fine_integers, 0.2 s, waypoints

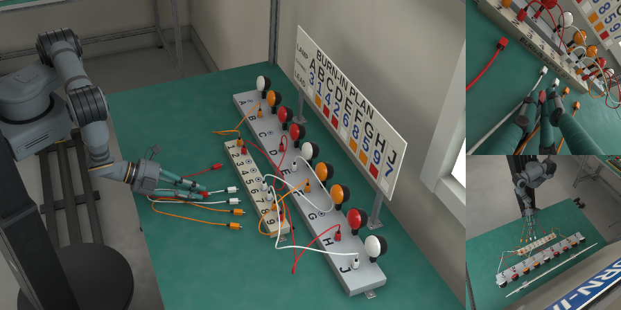R 335 -390 828, 67 -62 -41, 31 -27 91, 17. Base. Camera -314 -1213 1945, 51 53 -68, 71 -70 -2
33525,-39049,82848,18618,8247,5208,1674,0,0,0

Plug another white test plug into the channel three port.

33353,-39192,82348,18645,8240,5216,789,0,-1,1
